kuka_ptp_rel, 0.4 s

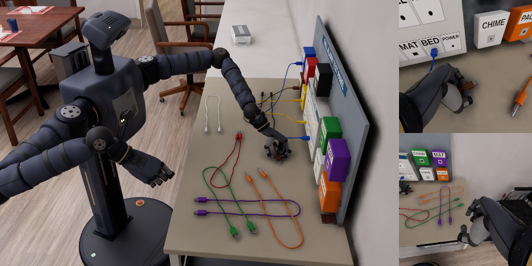R joints 73 86 -52 131 -90 62 -118, 440 -249 224, 3 50 -87, 100 -7 0, 14, tips 18 26 107, 18 67 108, 6 43 75, -10 40 67, -21 39 59. L joints 91 51 -115 92 44 -33 108, 660 242 -2, 21 -45 -87, -91 -42 0, 4, tips 19 -32 107, 18 -60 108, 6 -43 71, -10 -40 63, -21 -39 57. Torso joints 591. Base. Camera 949 -910 941, -40 72 -57, 88 47 -4

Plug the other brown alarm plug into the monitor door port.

R: GRIP(14.5)
L: PTP_REL {A1 3.71, A2 1.16, A3 0.27, A4 2.00, A5 4.91, A6 -2.24, A7 -3.77}
L: GRIP(0.0)
L: SET_thumb({thumb_x -1.9, thumb_y 9.2, thumb_z 7.7})
L: SET_index({index_x -2.0, index_y -8.2, index_z 8.6})
L: SET_middle({middle_x 0.1, middle_y -0.1, middle_z -3.8})
L: SET_ring({ring_x 0.2, ring_y -0.9, ring_z -3.8})
L: SET_little({little_x -0.6, little_y -0.6, little_z -2.8})
